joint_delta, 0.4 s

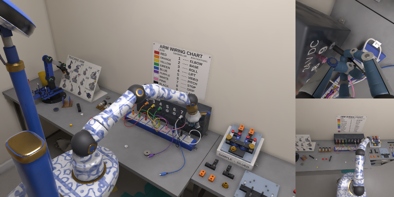R joints 0 66 -42 59 59 52 130, 731 -198 918, 38 1 -93, -92 -5 -38, 14, tips 0 28 101, 7 1 142, -9 2 143. Torso joints 575. Base. Camera -372 -681 1841, 67 52 -53, 62 -79 1

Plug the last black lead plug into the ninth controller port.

R504509499478499505511501t500500500i484496490m516496490 B500500500
